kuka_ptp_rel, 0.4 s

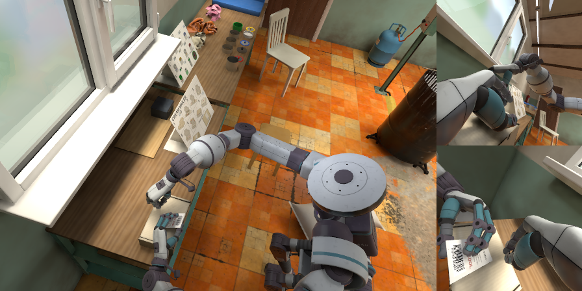R joints 114 24 -68 95 64 -74 24, 815 91 147, 0 -1 -100, 73 68 0, 0, tips 20 50 152, 31 64 155, 6 63 154. L joints 127 60 -118 97 35 52 95, 709 143 143, -27 -93 -24, -72 36 -59, 32, tips 22 -32 154, 30 -84 155, 6 -84 155. Torso joints 267. Base. Camera 540 637 1328, 8 -64 -77, -95 -28 13

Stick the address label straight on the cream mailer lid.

R: PTP_REL {A1 -0.32, A2 -0.26, A3 -0.91, A4 2.56, A5 -8.58, A6 -4.78, A7 15.58}
R: GRIP(0.5)
L: PTP_REL {A1 0.58, A2 -1.09, A3 -1.13, A4 -0.32, A5 1.46, A6 -2.38, A7 6.52}
L: GRIP(5.0)
L: SET_thumb({thumb_x 0.7, thumb_y -18.2, thumb_z -4.6})
L: SET_index({index_x -1.0, index_y 9.7, index_z -3.0})
L: SET_middle({middle_x 0.0, middle_y 4.4, middle_z -2.0})
